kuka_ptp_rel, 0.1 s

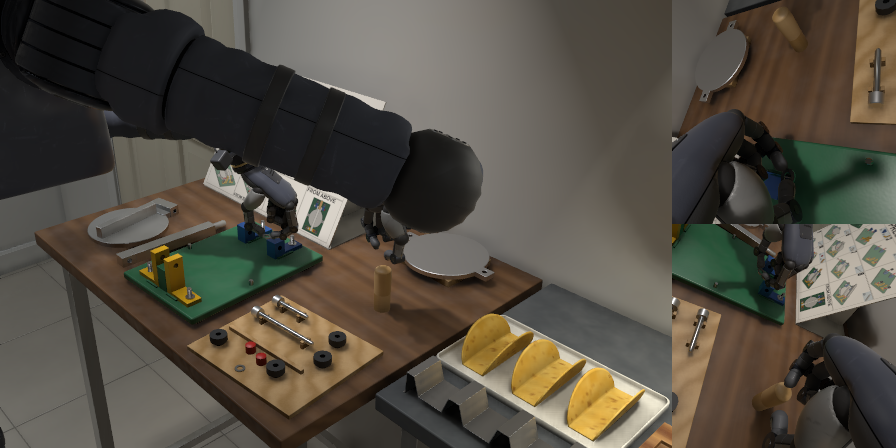R joints 62 45 -87 89 98 -44 -48, 509 -140 131, 0 0 -100, 19 98 0, 14, tips 18 26 107, 18 67 108, 6 44 74, -10 40 66, -22 39 59. L joints 26 33 -53 102 37 -66 8, 456 109 74, -14 13 -98, -72 67 19, 3, tips 18 -33 107, 19 -58 108, 7 -45 66, -10 -42 58, -22 -41 53. Torso joints 920. Base. Camera -164 -884 699, 55 70 -46, 79 -61 0

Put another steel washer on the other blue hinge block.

R: GRIP(14.2)
L: PTP_REL {A1 1.11, A2 1.35, A3 0.77, A4 -2.67, A5 3.29, A6 0.77, A7 -3.49}
L: GRIP(0.0)
